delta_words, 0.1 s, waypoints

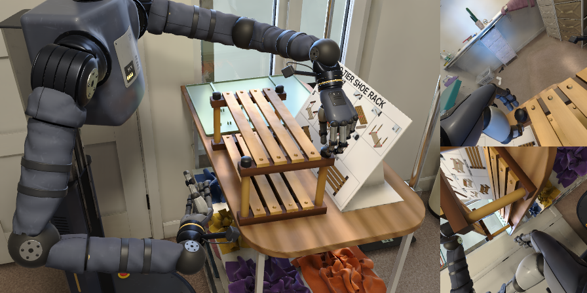R -64 677 883, -20 -56 80, 32 74 60, 96, tips 15 -12 123, 21 106 124, 4 106 125, -13 107 122, -28 104 102. L 263 594 917, 0 100 0, -26 0 97, 33, tips 15 -23 124, 24 -71 125, 6 -70 125, -10 -41 65, -21 -39 59. Base. Camera 806, 0 55 84, 100 1 0

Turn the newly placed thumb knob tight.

R down 1t500500500i500500500m500500500r500500500l500500500 L up 4 tipaway 0 open 1t500500500m500499500r500500499l501500499 B500500500
